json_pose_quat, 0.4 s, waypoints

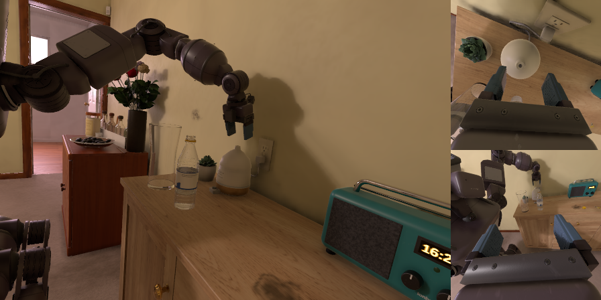R 481 -118 405, -17 98 -7, 98 17 0, 94. L 425 782 223, -7 33 -94, 98 18 -1, 66. Camera 1037 247 297, -77 61 -17, 60 79 12
{"right": {"position": [0.481, -0.118, 0.405], "rotation": [0.524, -0.471, -0.560, -0.437], "gripper": 0.094}, "left": {"position": [0.425, 0.782, 0.223], "rotation": [0.135, -0.633, -0.755, -0.104], "gripper": 0.066}}

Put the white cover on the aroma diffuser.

{"right": {"position": [0.481, -0.118, 0.404], "rotation": [0.524, -0.471, -0.559, -0.437]}, "left": {"position": [0.465, 0.739, 0.271], "gripper": 0.084}}
